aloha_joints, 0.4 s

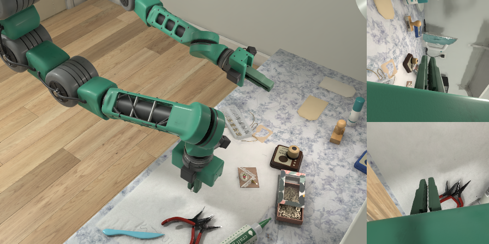R joints -4 -1 63 42 129 140 37, 512 -187 30, -8 5 -100, 99 7 -8, 6. L joints -15 -58 62 91 129 25 112, 516 163 127, 98 1 -17, 17 -29 94, 5. Torso joints 265. Base. Camera 880 -706 876, -44 57 -70, 78 62 1
[-0.261, -1.021, 1.085, 1.595, 2.243, 0.434, 1.962, 0.05, -0.068, -0.010, 1.100, 0.732, 2.258, 2.446, 0.648, 0.06, 0.265, 0.000, 0.000, 0.000]

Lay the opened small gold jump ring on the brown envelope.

[-0.260, -1.020, 1.086, 1.593, 2.245, 0.434, 1.962, 0.07, -0.024, 0.079, 1.035, 0.723, 2.244, 2.602, 0.981, 0.00, 0.265, 0.000, 0.000, 0.000]
